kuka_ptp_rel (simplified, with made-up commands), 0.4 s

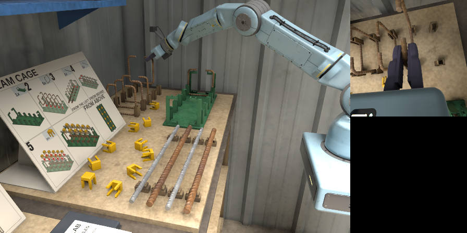R joints 21 57 -16 55 60 37 96, 814 -321 206, 81 -3 -58, -1 -100 5, 8. Torso joints 545. Base. Camera 376 880 468, 24 -89 -39, -97 -26 0

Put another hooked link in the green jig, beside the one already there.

PTP_REL {A1 4.79, A2 -11.86, A3 6.16, A4 18.72, A5 6.44, A6 -2.59, A7 -13.45}
GRIP(0.5)
